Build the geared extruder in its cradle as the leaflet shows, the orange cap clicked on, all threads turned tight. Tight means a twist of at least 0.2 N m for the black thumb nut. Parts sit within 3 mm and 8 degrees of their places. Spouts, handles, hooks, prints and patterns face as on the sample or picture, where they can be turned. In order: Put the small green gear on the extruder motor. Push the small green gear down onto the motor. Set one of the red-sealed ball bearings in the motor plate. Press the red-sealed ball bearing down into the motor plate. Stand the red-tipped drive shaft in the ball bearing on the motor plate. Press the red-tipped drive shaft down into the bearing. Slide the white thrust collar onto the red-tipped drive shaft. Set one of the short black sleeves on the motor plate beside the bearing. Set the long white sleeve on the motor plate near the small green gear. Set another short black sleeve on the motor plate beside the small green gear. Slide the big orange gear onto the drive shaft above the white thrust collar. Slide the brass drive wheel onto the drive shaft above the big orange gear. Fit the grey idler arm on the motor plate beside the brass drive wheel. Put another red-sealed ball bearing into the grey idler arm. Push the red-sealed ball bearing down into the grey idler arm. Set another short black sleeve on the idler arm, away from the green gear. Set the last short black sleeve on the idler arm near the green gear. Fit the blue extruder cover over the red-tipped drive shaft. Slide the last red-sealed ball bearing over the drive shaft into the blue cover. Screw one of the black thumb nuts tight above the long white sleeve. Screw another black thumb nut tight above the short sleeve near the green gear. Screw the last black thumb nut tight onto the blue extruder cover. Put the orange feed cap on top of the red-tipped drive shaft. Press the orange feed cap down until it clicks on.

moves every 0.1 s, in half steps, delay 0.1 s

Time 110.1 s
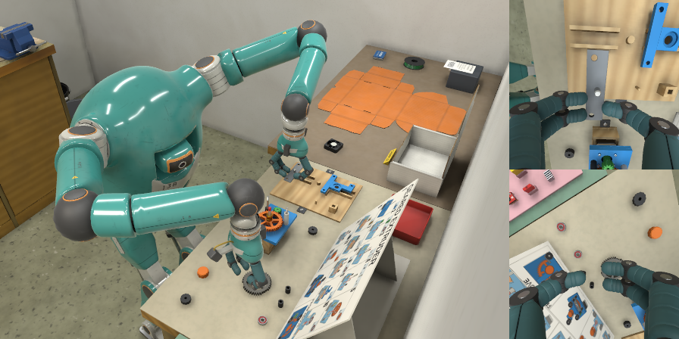C540 R495700400501600499445501583019t500481630i512517630m488518630e421647394 L525712497500600500585500448017t500518630i512484631m488484631e543636567

L455460418500500500500
L455460418
L453460416
L453460416
L455464418e466476419
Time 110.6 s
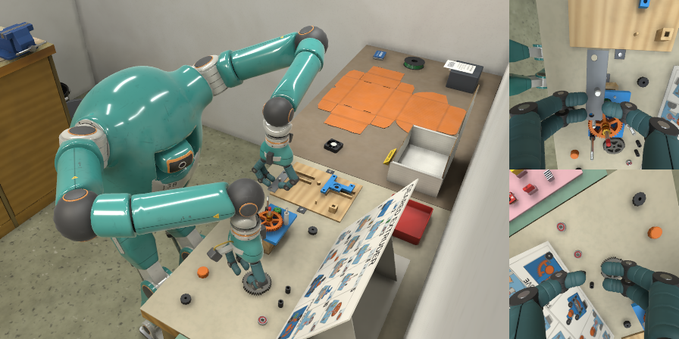C540 R495700400501600499445501583019t500481630i512517630m488518630e421647394 L513701474500600501585500448017t500518630i512484631m488484631e539631542

L454468419t500494496m500506497e462480418
L459486428
L470512444
L482528464
L492528484
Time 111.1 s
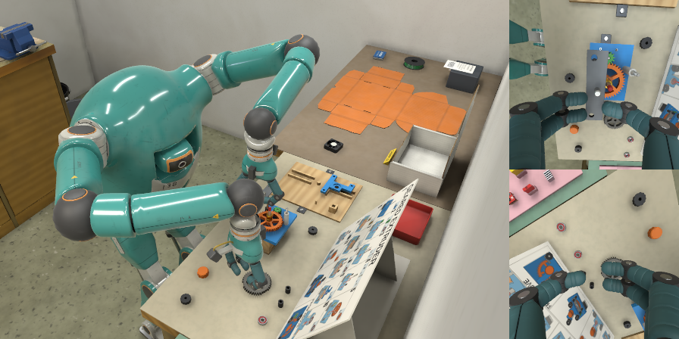C540 R495700400501600500445501583019t500481630i512517630m488518630e421646394 L503700457500600501585500448017t500518630i512484631m488484631e531631525

L498520496
hold
hold
hold
L502504501
L502506501
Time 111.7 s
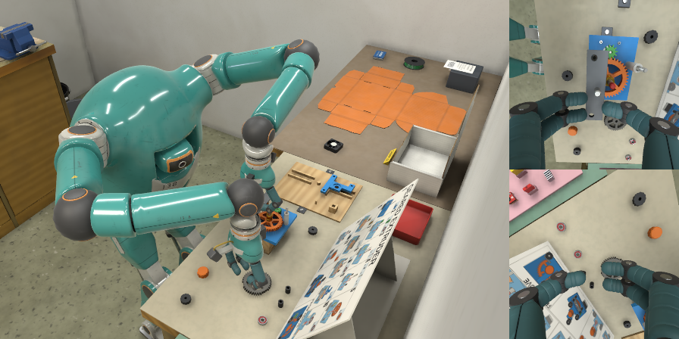C540 R495700400501600499445501583019t500481630i512517630m488518630e421646394 L503703456500600500585500448017t500518630i512484631m488484631e531632524

L500508500498500499500
L500508500
L500510500
L500510500
hold
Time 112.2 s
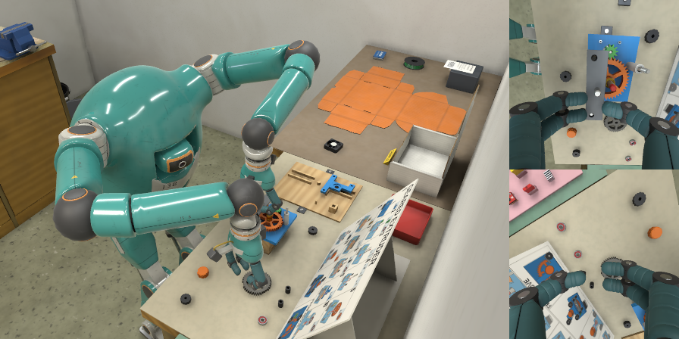C540 R495700400501600499445501583019t500481630i512517630m488518630e421646394 L503705456501600499585499448017t500518630i512484631m488484631e532633524

hold
hold
hold
L500510500
L500520500
L500524500
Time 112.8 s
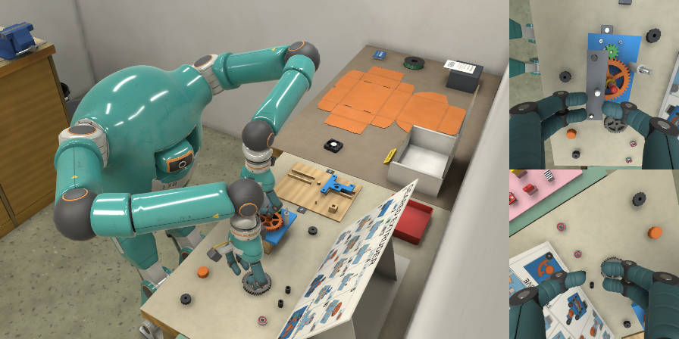C540 R495700400501600499445501583019t500481630i512517630m488518630e421646394 L503707457501600500585499448017t500518630i512484631m488484631e532634523

L502522501
L502524501
L500524500
L500520500
L502512501
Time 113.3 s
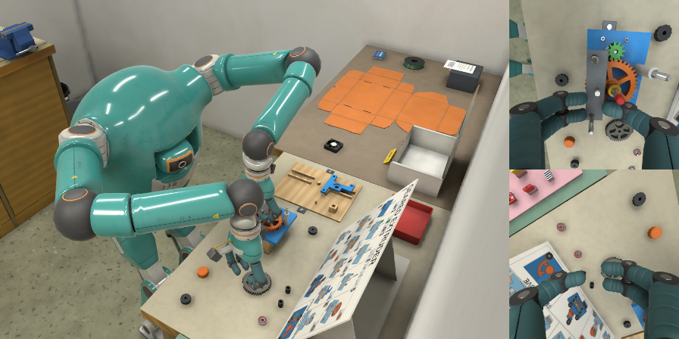C540 R495700400501600499445501583019t500481630i512517630m488518630e421646394 L503714457501600500585499448017t500518630i512484631m488484631e533637522

L502506501
hold
hold
R504510498500504500500t500497500i500504500m500503500 Lt500495497i500503499m500504498
R509524494500510500500 Lt500498499i500501500m500502499
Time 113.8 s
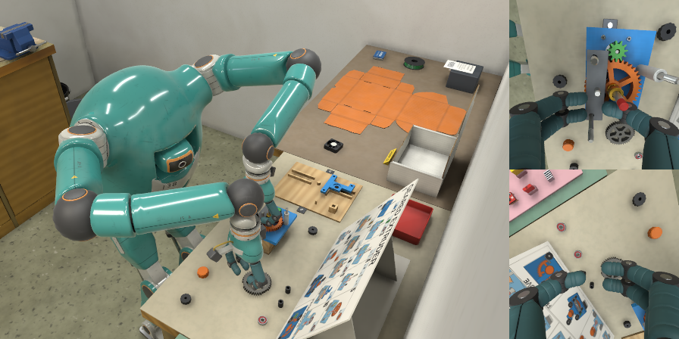C540 R496700400501600499446501584020t500481630i512518630m488518630e421647394 L503715456501600499585499448017t500518630i512484631m488484631e533637522

R514548488502518501500i500503500 Lt500501500i500499500m500499500
R521564483500526500500 L499498502t500502500i500498500m500498500
R525576481500532500500 L500484500t500504500i500496500m500496500
R525578481500534500500 L500464500t500504500i500495500m500495500
R521568483500528500500 L502438501
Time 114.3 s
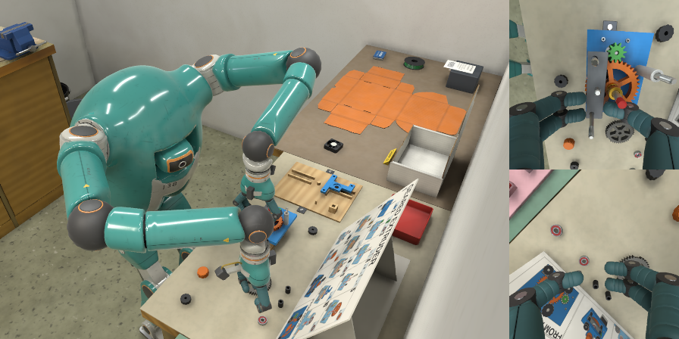C540 R501718395500600500468500595025t500478630i512520630m488521631e426655394 L503711457501600500585499448023t500521630i512481631m488481631e533636523

R517554485498522499500 L506418505t500501500m500498500
R512538491498516499500e515512504 L524420521e499460537
R506522495500510500500 L545438540
R504508498 L563468556
R503502500 L575490563
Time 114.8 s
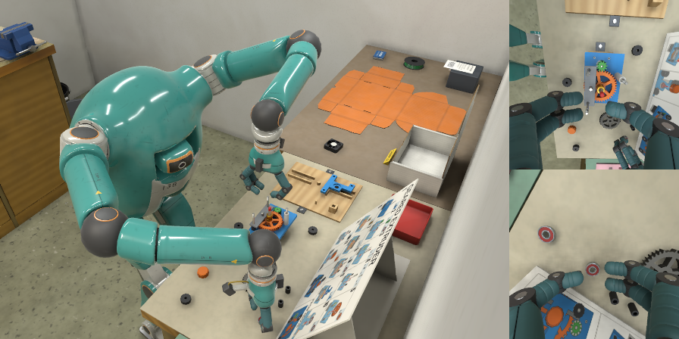C540 R504727393500600500481500598025t500478630i512520630m488521631e430659395 L512694464501600499585499448027t500522630i512479631m488479631e535628535

L580506566
L580508566
L579510568
L579512568e513510575
L580512566
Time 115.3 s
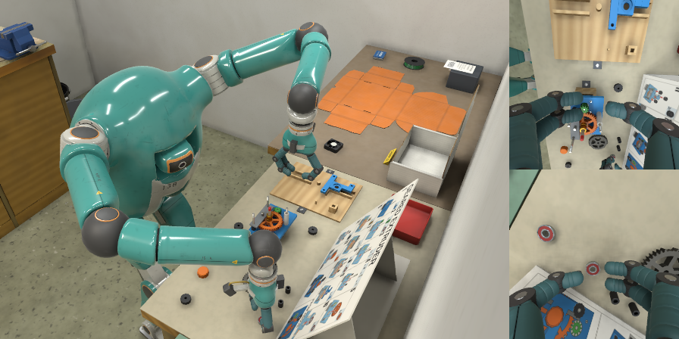C540 R504727393500600500480500598025t500478630i512520630m488521631e430659395 L534696483500600499585499448027t500522630i512479631m488479631e541632557

L580510566
L582510568
L579508565
L569510558
L556508548
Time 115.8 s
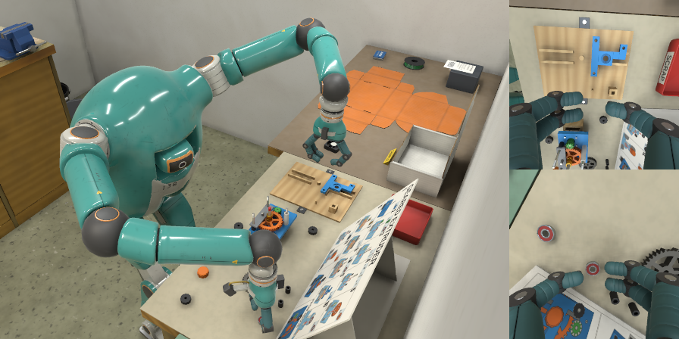C540 R504727393500600500480500598025t500478630i512520630m488521631e430659395 L554699501500600499585499448027t500522630i512479631m488479631e542637574

L542506534
L525502519
L513502510
L503500502
hold
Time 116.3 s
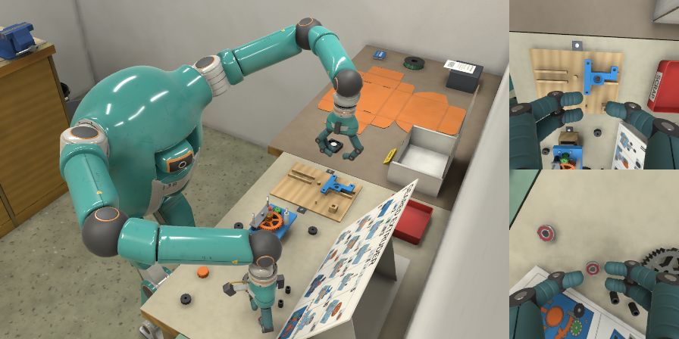C540 R504727393500600500480500598025t500478630i512520630m488521631e430659395 L561700506500600500585499448027t500522630i512479631m488479631e542638578

hold
hold
R500504500
R500510500
R500516497500502500500
R500518497
